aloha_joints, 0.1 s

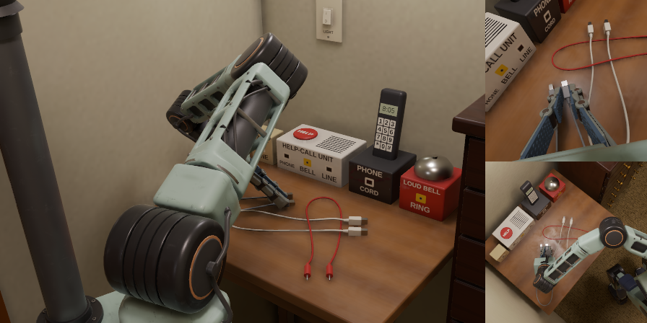R joints -36 70 53 80 89 -86 135, 426 459 26, 57 -27 -78, -43 -90 0, 14. Torso joints 329. Camera -122 -553 707, 37 81 -46, 89 -45 -7
[-0.625, 1.228, 0.917, 1.393, 1.561, -1.501, 2.364, 0.10, 0.329]

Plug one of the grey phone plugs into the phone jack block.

[-0.623, 1.225, 0.918, 1.396, 1.563, -1.500, 2.364, 0.06, 0.329]
